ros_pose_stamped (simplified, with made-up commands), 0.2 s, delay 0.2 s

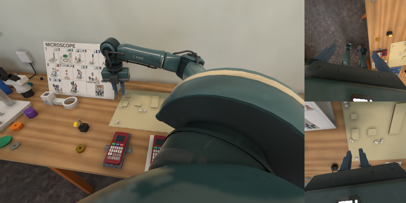R 469 -385 901, 1 1 -100, -83 -56 -2, 23. L 471 96 1120, 0 0 -100, 0 -100 0, 110. Base. Head -57 43. Camera 74 -69 1285, 40 -61 -68, -84 -55 0
right_pose: {position: {x: 0.4688, y: -0.3851, z: 0.9011}, orientation: {x: -0.883, y: 0.469, z: -0.003, w: 0.007}}
right_gripper: {position: 0.0229}
left_pose: {position: {x: 0.4710, y: 0.0964, z: 1.1199}, orientation: {x: 1.000, y: 0.000, z: 0.000, w: 0.000}}
left_gripper: {position: 0.1100}
base: {forward: 0.0000, left: 0.0000, turn_left: 0.000}
head: {pan: -0.994, tilt: 0.751}

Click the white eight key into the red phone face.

right_pose: {position: {x: 0.5083, y: -0.4457, z: 0.9002}, orientation: {x: -0.616, y: 0.788, z: -0.002, w: 0.003}}
left_pose: {position: {x: 0.4710, y: 0.0963, z: 1.1198}, orientation: {x: 1.000, y: 0.000, z: 0.000, w: 0.000}}
base: {forward: -0.0001, left: 0.0002, turn_left: 0.000}
head: {pan: -0.992, tilt: 0.750}
